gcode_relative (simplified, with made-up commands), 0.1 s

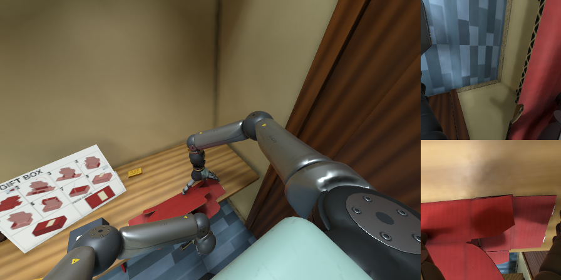R 532 -233 811, -12 1 -99, -2 -100 -1, 126, tips 0 -103 124, 23 102 129, 0 102 129, -23 102 129. L 384 -112 725, 50 -1 -86, 86 0 50, 126, tips 0 103 124, 23 -102 128, 0 -102 128, -23 -102 128. Base. Camera 124 -45 1550, 64 -39 -66, -52 -86 0

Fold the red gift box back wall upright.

T1 G91 G1 X-0.2 Y0.2 Z-0.6
